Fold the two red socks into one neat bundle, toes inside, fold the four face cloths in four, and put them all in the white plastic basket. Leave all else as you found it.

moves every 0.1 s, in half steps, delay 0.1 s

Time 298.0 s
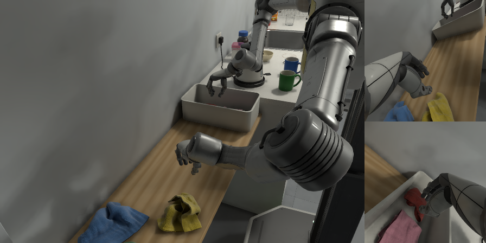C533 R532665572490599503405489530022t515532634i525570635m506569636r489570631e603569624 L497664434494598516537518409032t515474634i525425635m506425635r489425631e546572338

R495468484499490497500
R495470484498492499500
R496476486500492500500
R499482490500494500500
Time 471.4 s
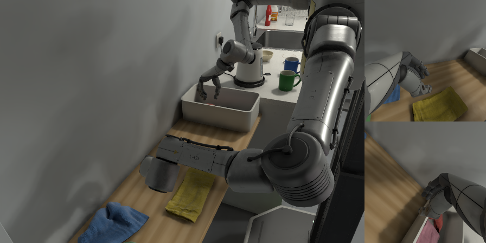C533 R524650539505600498403505523032t515526635i525575636m507575636r488575631e571558609 L476659428536572559585500448026t515471634i525428635m506428635r489428631e547587342

R541504563499506502500e560492544 L511484506516496491500
R542504560499506502500 L511484506516496491500
R542504557497506501500 L511486506516496491500
R540506556497506501500 L511488506516496491500
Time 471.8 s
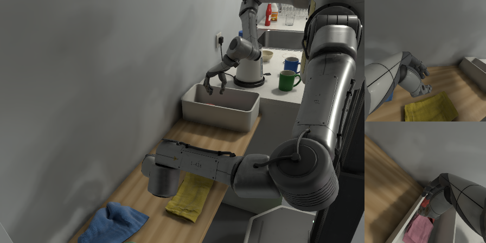C533 R531651550504600498404504527032t515526635i525575636m507575636r488575631e581557616 L478656430539563567587500450026t515471634i525428635m506428635r489428631e549590342

R537508550499508502500e554498527 L510486508514496492500
R531510542499508502500e545496522 L510488508514498492500
R528516536499506502500e539504517 L508490507513498493500
R526526532498506504500e536516513 L509490505510498494500
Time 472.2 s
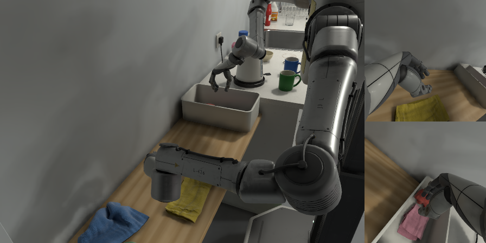C533 R539654560502600496405504532032t515526635i525575636m507575636r488575631e595558623 L480653431541552575588500453026t515471634i525428635m506428635r489428631e552595343

R524540527500506504500 L509490505509498496500
R523554524500506504500 L511492506509498496500
R519560520500506504500 L509494505506498497500
R516560516500504504500e511544497 L507494504506500497500
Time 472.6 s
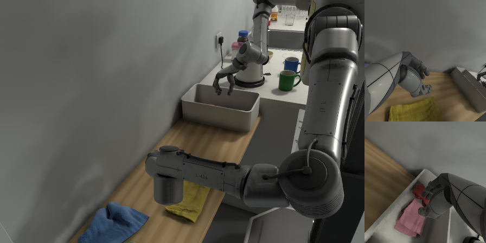C533 R543664565499600496407501536032t515526635i525575636m507575636r488575631e601566624 L481651432541546579589500454026t515471634i525428635m506428635r489428631e554597343

R513552509500504504500e506538497 L505494503
R511540506e501530494 L505496503503500499500
R507522504501502503500e502520496
R504506502
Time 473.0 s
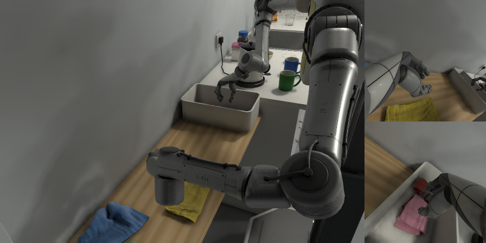C533 R544673567497600496407499538032t515526635i525575636m507575636r488575631e602572623 L482651433542544580589500454026t515471634i525428635m506428635r489428631e555598343

hold
hold
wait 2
R503504499
R504512497
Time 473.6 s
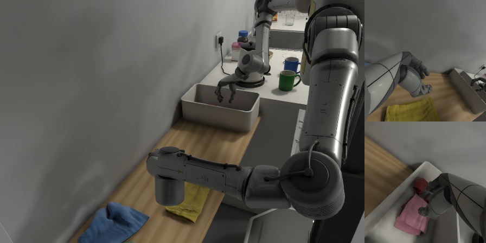C533 R544673566496600496408498538032t515526635i525575636m507575636r488575631e602573623 L482651433542544580589500454026t515471634i525428635m506428635r489428631e555598343

R504520497
R502524496502500501500
R503528495
R505532496502500501500
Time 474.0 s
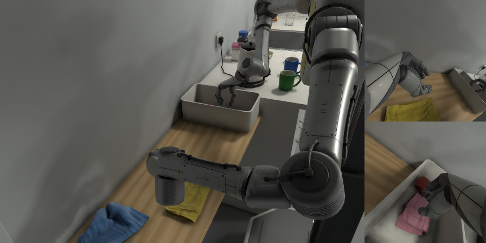C533 R544678565496600497407498538032t515526635i525575636m507575636r488575631e602577622 L482651433542544580589500454026t515471634i525428635m506428635r489428631e555598343

R504534497e489526487
R503534495502500501500e487526486
R502534496e491526488
R503534499e494524490
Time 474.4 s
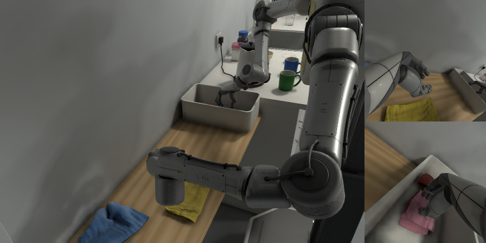C533 R544686565496600498407497538032t515526635i525575636m507575636r488575631e600583619 L482651433542544580589500454026t515471634i525428635m506428635r489428631e555598343

R503534499
R504532497
R503530499
R502528501
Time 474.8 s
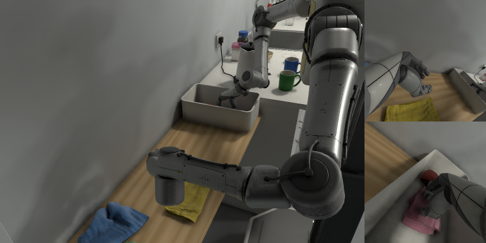C533 R545693564496600498407497538032t515526635i525575636m507575636r488575631e600588617 L482651433542544580589500454026t515471634i525428635m506428635r489428631e555598343

R502522501
R500514500
R503508499e493504496
Re493502496
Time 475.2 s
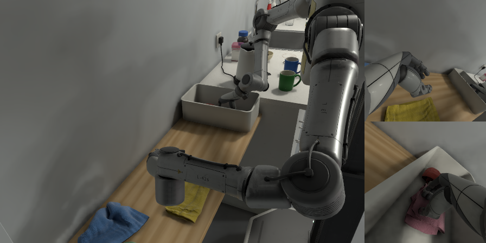C533 R544696564496600498408497538031t515527634i525574635m507574635r488575631e600590616 L482651433542544580589500454026t515471634i525428635m506428635r489428631e555598343

hold
R502504501500500500500t500500499m500501500
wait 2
Ri501501500m500502501
R504502500i501500500r500499500
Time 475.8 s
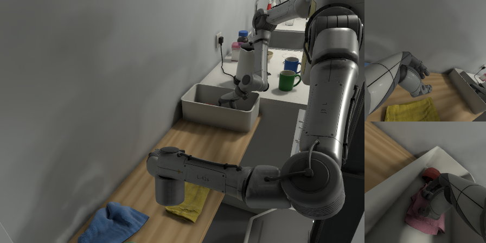C533 R544696564496600498408496538032t515527633i525574635m507574635r488575631e599590616 L482651433542544580589500454026t515471634i525428635m506428635r489428631e555598343

Rt500505499i500496499m500499500r500496500
Rt501514497i499491498m500497499r500494500
Rt502523494i498486496m500494498
Rt502523493i498487496m500493498
Rt501520493i499488496m500493498r500497500
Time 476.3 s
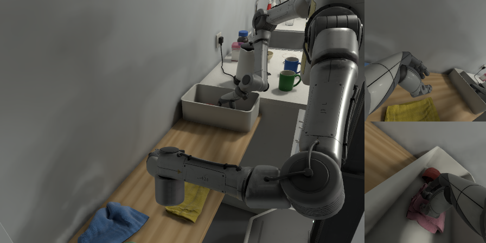C533 R544696564496600498408497538011t517541630i524566633m507570633r488570631e599590616 L482651433542544580589500454026t515471634i525428635m506428635r489428631e555598343

Rt500514495i499489497m500494499r500497500
Rt500511496i499490497r500496500
R502504501t500508497i499492498r500496500
Rt499504499i500494499m500496500r500496500
Rt499500501i500496500m500498501
